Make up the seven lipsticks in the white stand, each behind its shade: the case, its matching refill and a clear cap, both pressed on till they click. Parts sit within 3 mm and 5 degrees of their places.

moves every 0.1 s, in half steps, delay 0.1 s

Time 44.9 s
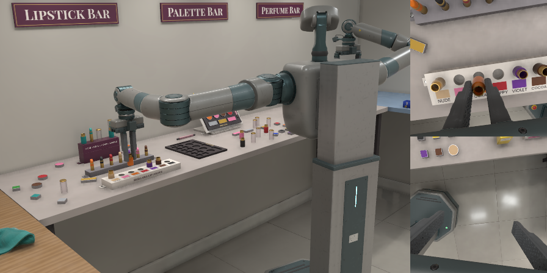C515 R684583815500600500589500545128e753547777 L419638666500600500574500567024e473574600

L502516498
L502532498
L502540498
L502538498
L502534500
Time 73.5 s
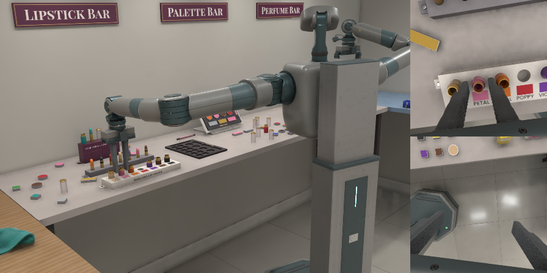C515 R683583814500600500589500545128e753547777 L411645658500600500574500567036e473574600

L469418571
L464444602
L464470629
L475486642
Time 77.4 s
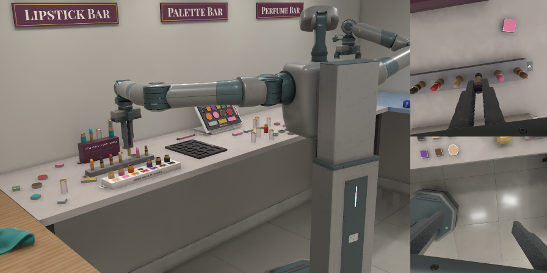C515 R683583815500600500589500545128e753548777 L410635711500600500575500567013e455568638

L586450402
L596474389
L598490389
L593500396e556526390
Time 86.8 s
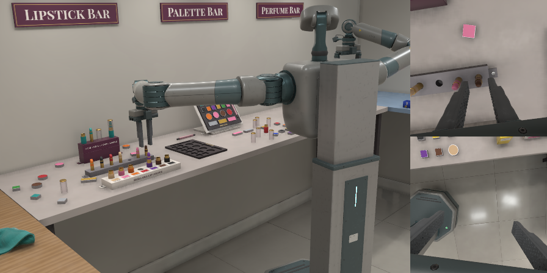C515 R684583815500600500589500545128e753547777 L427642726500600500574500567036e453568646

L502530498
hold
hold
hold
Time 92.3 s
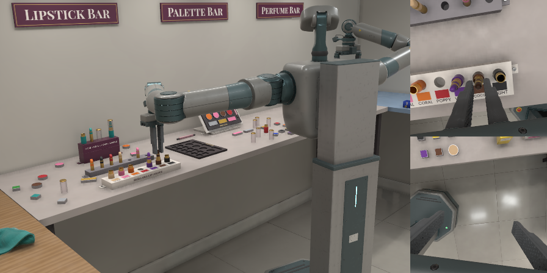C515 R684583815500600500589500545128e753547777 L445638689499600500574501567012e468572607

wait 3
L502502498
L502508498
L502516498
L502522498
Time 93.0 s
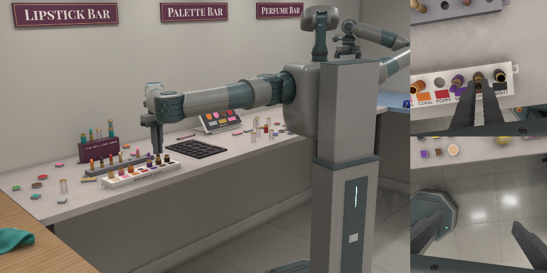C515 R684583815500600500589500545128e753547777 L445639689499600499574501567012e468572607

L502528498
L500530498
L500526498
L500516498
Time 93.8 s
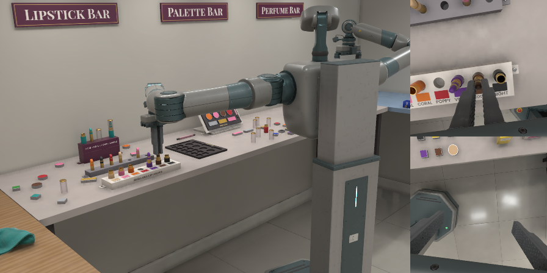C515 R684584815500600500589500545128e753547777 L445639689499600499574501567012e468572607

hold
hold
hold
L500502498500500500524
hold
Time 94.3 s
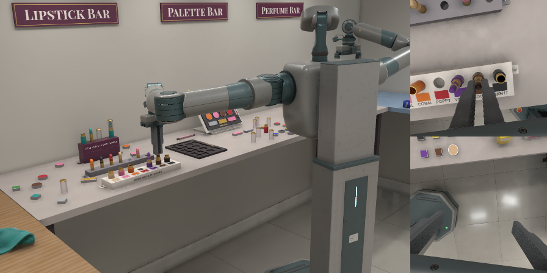C515 R684583815500600500589500545128e753547777 L445639689499600499574501567012e468572607

hold
hold
L502484498
L502462498e500504502
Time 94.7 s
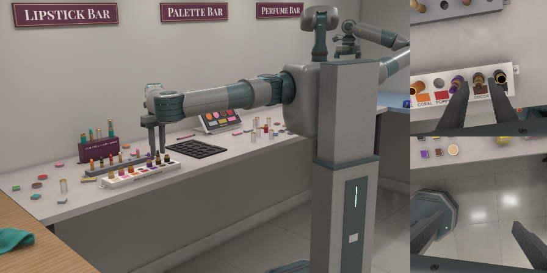C515 R684583815500600500589500545128e753547777 L445639689499600499574501567036e468572607

L491446511e490502517
L470442535
L449452558
L432468578
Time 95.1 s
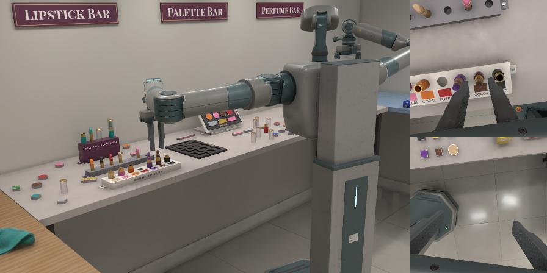C515 R684583814500600500589500545128e753547777 L444633690499600500574501567036e467572609

L423482589
L418492593
L421500591502500500500
L423504587
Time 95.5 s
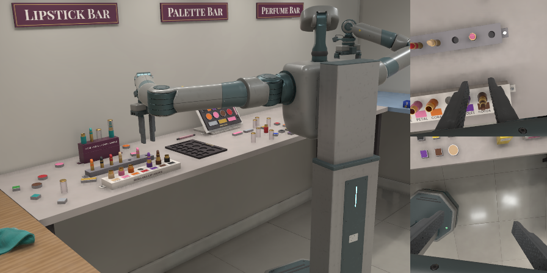C515 R683583815500600500589500545128e753547777 L432629703500600499574501567036e460569624

L433510575
L447514558e483486573
L465514538
L481510520
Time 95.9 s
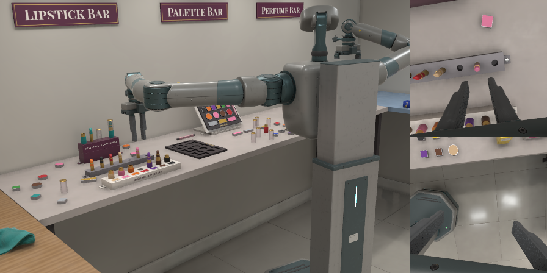C515 R683583815500600500589500545128e753548777 L421631716501600500574500567036e455567638

hold
hold
hold
hold
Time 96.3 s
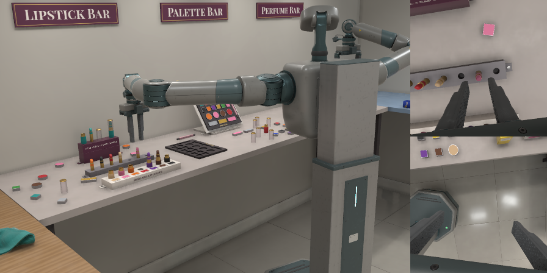C515 R684583814500600500589500545128e753548777 L418632718500600500574500567036e454566641

L500520500
L500542498
L500564498
L502572498
L502564498
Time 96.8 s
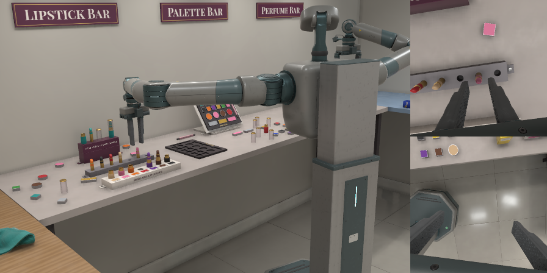C515 R684583815500600500589500545128e753548777 L418637719500600500574500567036e454567641

L502550498
L502530498
hold
hold
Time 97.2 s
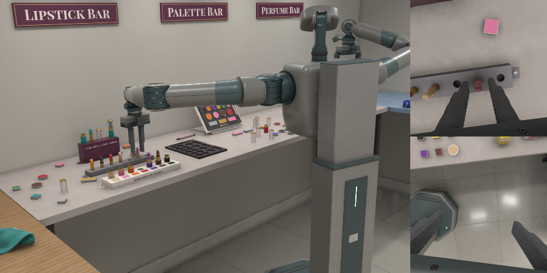C515 R684583815500600500589500545128e753548777 L418646719500600500574500567036e454569642

hold
hold
L500498498500500500464
hold
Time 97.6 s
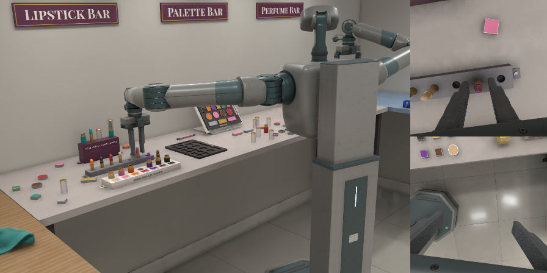C515 R684583815500600500589500545128e753548777 L418647719500600500574500567036e454569642

hold
hold
L502494498
L502472498
L502444498
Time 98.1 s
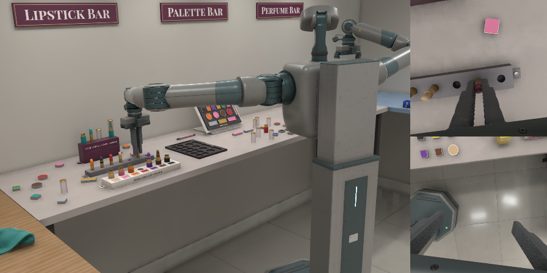C515 R684583815500600500589500545128e753548777 L418647718500600500574500567013e454569642

L499410490
L497388473
L493392441
L489412408
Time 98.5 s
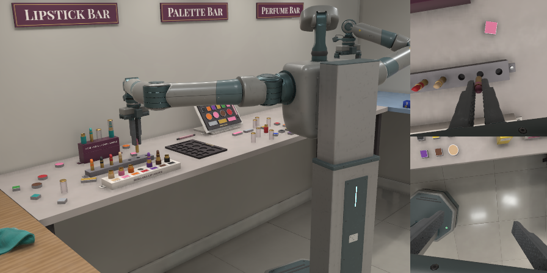C515 R684583815500600500589500545128e753548777 L418634717500600500574500567013e455567640

L486442381
L484466365
L483484359
L483492357
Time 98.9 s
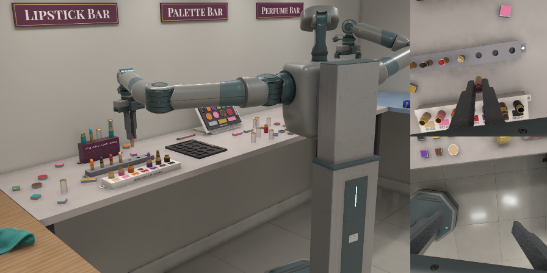C515 R684583814500600500589500545128e753548777 L416624699500600500574500567013e458568628

L483496357e543522410
L483498357e544526417
L484502361e543528425
L485504371
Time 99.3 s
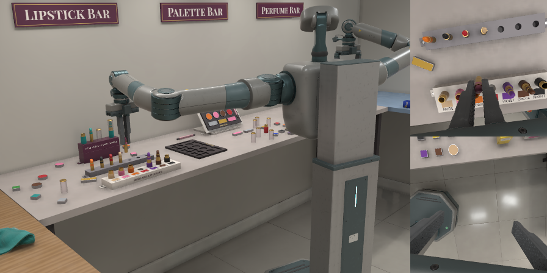C515 R684583814500600500589500545128e753548777 L413624676500600500574500567013e465571613

L491508394
L491512420
L496508453
L499504476
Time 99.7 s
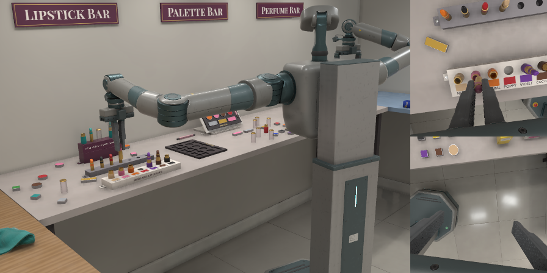C515 R684583814500600500589500545128e753547777 L411625660500600500574500567013e471574603

hold
hold
hold
hold
L502516498
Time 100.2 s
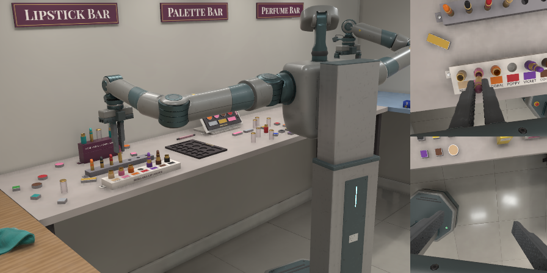C515 R683583815500600500589500545128e753547777 L411626658500600500574500567013e472575602

L502532500498500502500
L502540498
L502540498
L502536498
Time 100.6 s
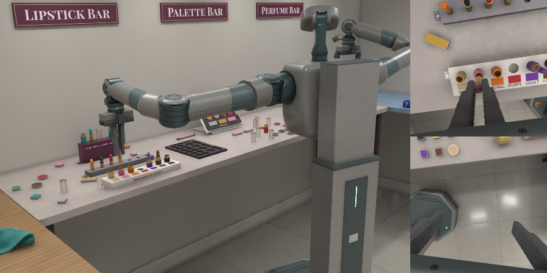C515 R684583815500600500589500545128e753547777 L411630658500600499574501567013e472575601

L502536498
L502540498e502510498
L502542500
L502538500
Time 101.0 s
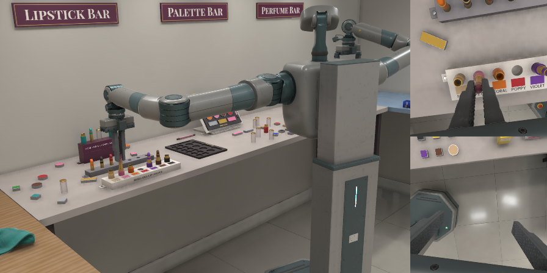C515 R684583815500600500589500545128e753547777 L411636658499600499574501567013e473575601

L500530500
hold
hold
L502500498
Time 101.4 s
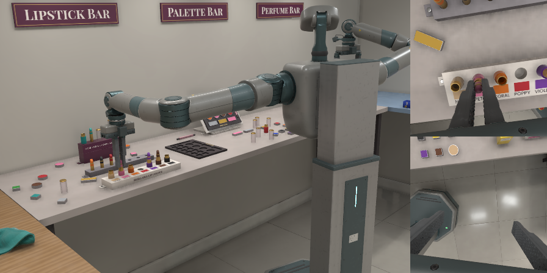C515 R683583815500600500589500545128e753547777 L411642658499600499574501567013e473576601

hold
hold
L502498498500500500510
L502494498500500500506
L500482500
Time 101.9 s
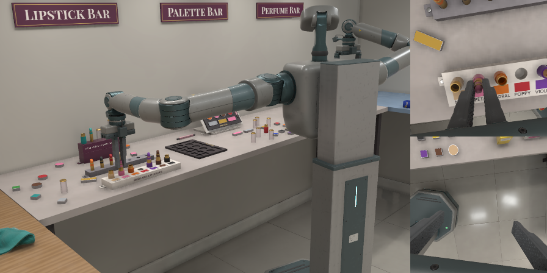C515 R684583815500600500589500545128e753547777 L411642658499600499574501567023e473576601

L500470500
L502472500
hold
hold
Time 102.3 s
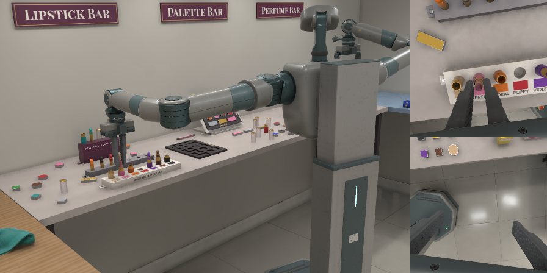C515 R684583815500600500589500545128e753547777 L411639658499600499574501567019e473575601

hold
hold
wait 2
L502498498500500500493
hold
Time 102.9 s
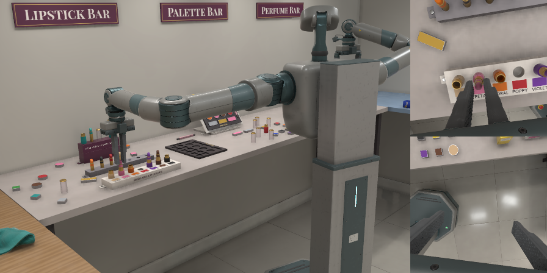C515 R684583815500600500589500545128e753547777 L411638658499600499574501567019e473575601

hold
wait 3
L500504498
L500512498
L502520498
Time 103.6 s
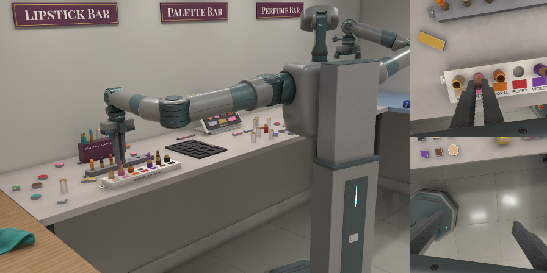C515 R684583815500600500589500545128e753547777 L411638658499600499574501567012e473575601

L502526498
L502530498
hold
L500522498
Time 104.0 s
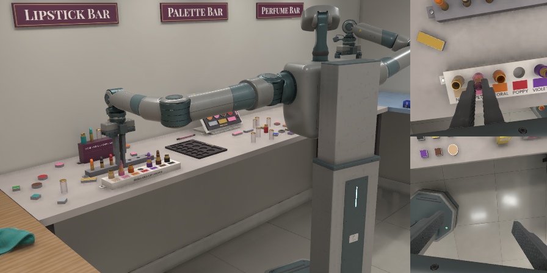C515 R684584815500600500589500545128e753547777 L411639658498600499574502567012e473575601

L500508496500500498500
L498502496
hold
hold
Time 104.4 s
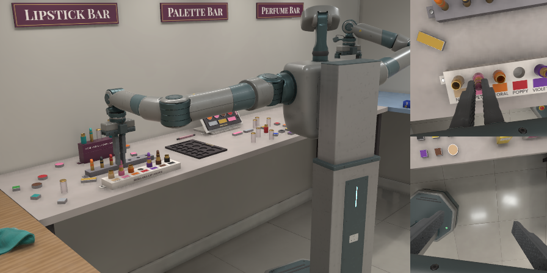C515 R684584815500600500589500545128e753547777 L411639658499600499574502567012e473575601

L502502498
hold
hold
L500502498500500500524
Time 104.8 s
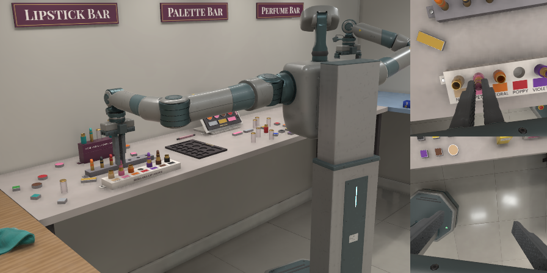C515 R684583815500600500589500545128e753547777 L411639658499600499574501567012e473575601

hold
hold
hold
L502492498
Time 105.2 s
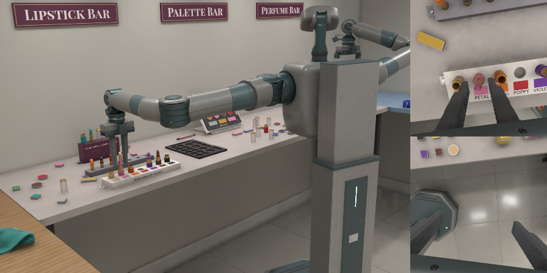C515 R683583815500600500589500545128e753547777 L411640658499600499574501567036e473575601

L502472498
L500450504
L483432522
L464428546
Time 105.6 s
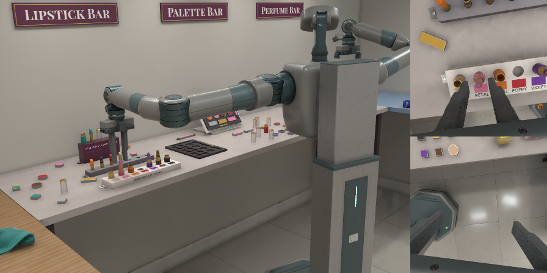C515 R684583814500600500589500545128e753547777 L410635658499600499574501567036e473575601

L449442572
L444460594
L451478609500500500500
L460488618
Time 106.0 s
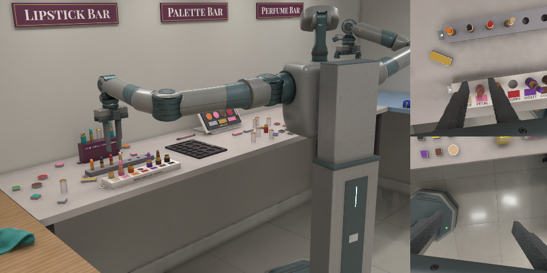C515 R683583815500600500589500545128e753547777 L402627670500600499574501567036e466571611

L477496622502500500500
L491502626
L508510620
L519520609e479488574
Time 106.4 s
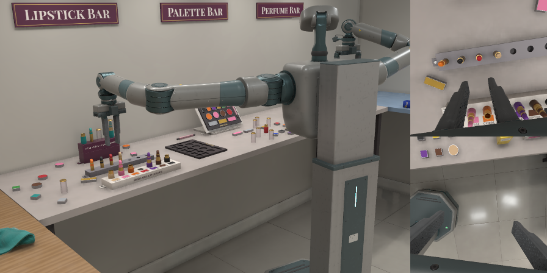C515 R683583815500600500589500545128e753547777 L398626689500600500574500567036e458568627

L520528583e485492555
L518530554e490496535
L511524527e496500518
hold
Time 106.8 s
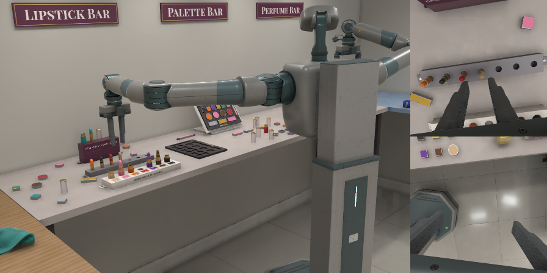C515 R684584815500600500589500545128e753548777 L401631702500600499574501567036e455567637

hold
L502500500
hold
hold
L502518498
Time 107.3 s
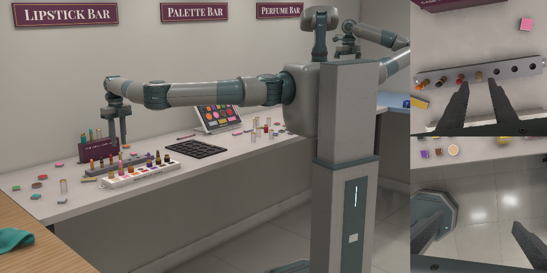C515 R684583815500600500589500545128e753548777 L401632703500600500574500567036e455567638

L502540498
L502564498
L502572498
L502566498
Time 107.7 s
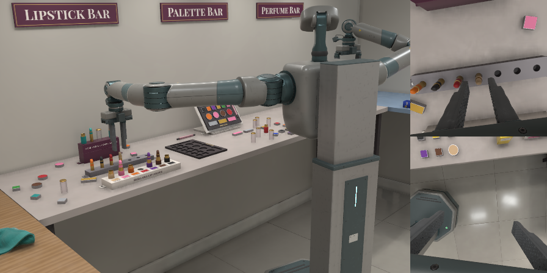C515 R684583815500600500589500545128e753548777 L401639703500600500574500567036e455568638

L502550498
L502530498
hold
hold
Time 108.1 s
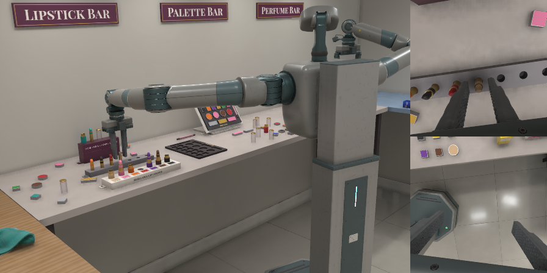C515 R683583815500600500589500545128e753548777 L401647703500600500574500567036e455570638

hold
hold
L502498500500500500464
hold
hold
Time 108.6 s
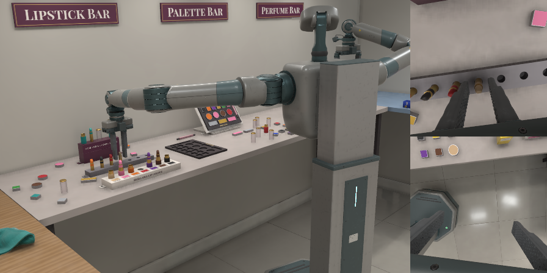C515 R684583815500600500589500545128e753548777 L401647703500600500574500567031e455570638

hold
L500494498
L500472498
L500446498
L502414498
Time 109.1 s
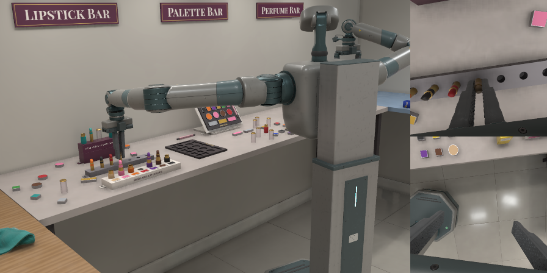C515 R683583815500600500589500545128e753548777 L401646703500600500574500567013e455570638

L503392492
L502394464
L502410432
L502438400
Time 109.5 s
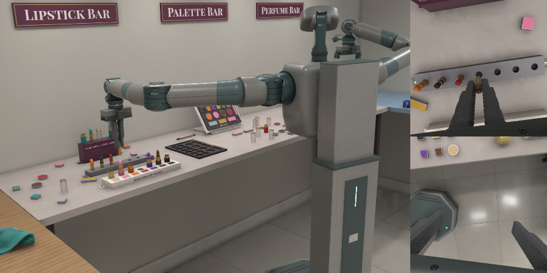C515 R684583815500600500589500545128e753548777 L401632702499600500574500567013e456567636

L504462382
L503480371
L504492368
L502496367
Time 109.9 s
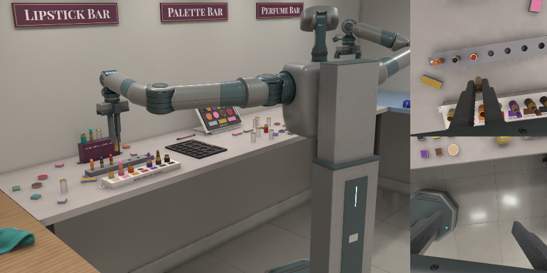C515 R684583814500600500589500545128e753548777 L401624685500600500574500567013e460568624

L504500366e540524422
L503502371e541524428
L504504382e538526436
L503506404
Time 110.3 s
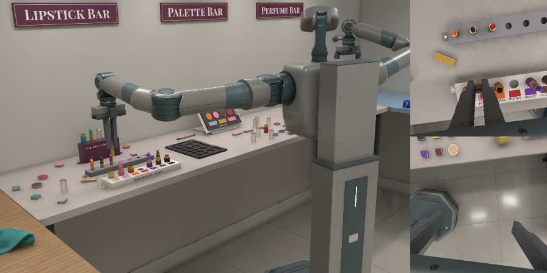C515 R684583814500600500589500545128e753548777 L402624665500600500574500567013e466572611

L503510426
L502508454
hold
hold
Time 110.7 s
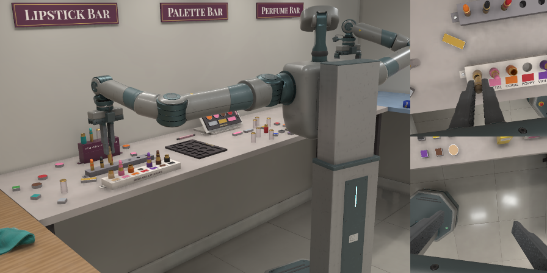C515 R683583814500600500589500545128e753547777 L402626652500600500575500567013e471574604

hold
hold
L504514498
L504532498502500498500
